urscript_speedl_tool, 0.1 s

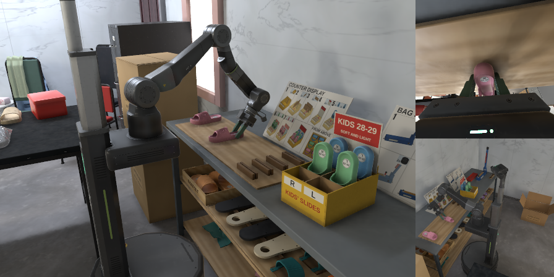R 115 596 1640, -58 78 -23, 37 0 -93, 41. Base. Camera 621, -1 35 94, 100 4 0

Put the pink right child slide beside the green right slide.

speedl(in_tool([-0.084, 0.011, -0.102, 0.00, 0.08, 0.01]), a=5)
rq_move(172)
set_base([0.000, 0.000, 0.00])
